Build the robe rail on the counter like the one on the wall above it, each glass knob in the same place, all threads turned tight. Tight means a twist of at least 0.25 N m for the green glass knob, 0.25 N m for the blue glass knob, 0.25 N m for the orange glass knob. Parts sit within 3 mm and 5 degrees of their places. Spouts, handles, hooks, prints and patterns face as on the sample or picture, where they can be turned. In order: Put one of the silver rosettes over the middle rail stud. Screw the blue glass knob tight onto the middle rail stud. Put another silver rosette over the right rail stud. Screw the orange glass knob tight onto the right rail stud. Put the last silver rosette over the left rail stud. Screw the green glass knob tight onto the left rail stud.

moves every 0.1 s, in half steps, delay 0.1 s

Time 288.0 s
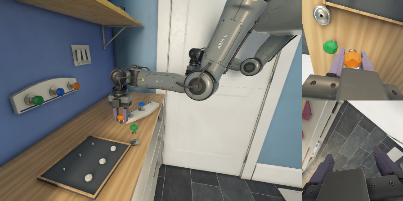C520 R577560521500600500583500556094e640520456 L464581410500600500403500525036e540525370

L514502602500492500500
L514502602500492500500
L513502596500492500500
L510504579500494500500
L507504558501494502500
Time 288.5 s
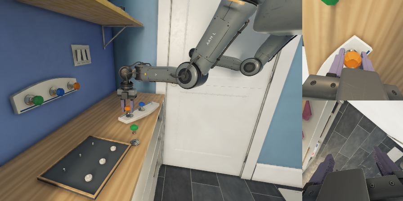C520 R577560521500600500583500556094e640520456 L468582437500600499401500517036e536520386

L505502529503486501500
L502500508502478499500
L499500498500484500500
hold
hold
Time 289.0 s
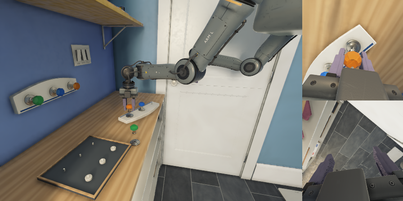C520 R577560521500600500583500556094e639520456 L468583443500600500400500505036e536517393

L499502498
L496506498
L499512498
L500516500
L501518502
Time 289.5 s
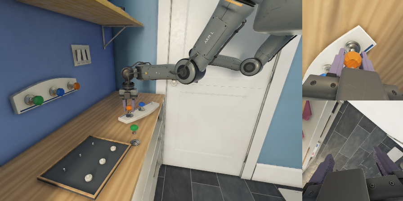C520 R577560521500600500583500556094e639520456 L468585442500600500400500505036e536517394

L500516500
L500510500
hold
hold
L502506496500544500500
L501506497500590500500
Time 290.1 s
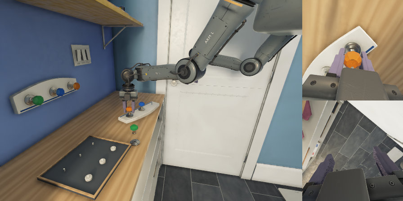C520 R577560521500600500583500556094e639520456 L468586443500600500400500505036e537516395

L502506496499604498500
L502506496497606499500
L502506496498606501500
L502506496498606501500
L502506496498606501500
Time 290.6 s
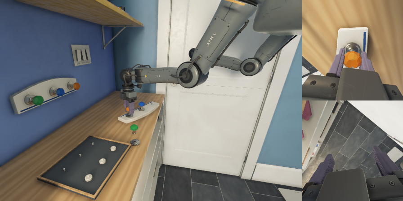C520 R577560521500600500583500556094e639520456 L468586443500600501444499583036e537520388

L502506496498606501500
L502506496498606501500
L502506496498606501500
L502506496498606501500
L502506496498606501500
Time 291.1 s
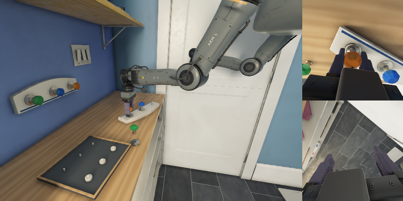C520 R577560521500600500583500556094e639520456 L468586443500600500539499592036e536521384

L502506496498608501500
L502506496498608501500
L502506496498606501500
L501506497501606502500
L500506496501606502500
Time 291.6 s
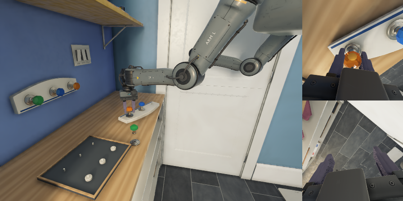C520 R577560521500600500583500556094e639520456 L468587443501600500599499516036e532519383

L500506496501606502500
L501506497501606502500
L501506497501606502500
L501506497501606502500
L501506497501606502500
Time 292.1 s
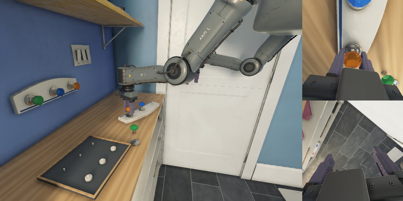C520 R577560521500600500583500556094e639520456 L468587443500600500574500433036e523515382

L501506497500606500500
L501506497500606500500
L502506496500606500500
L502508496500606500500
L502508496500606500500
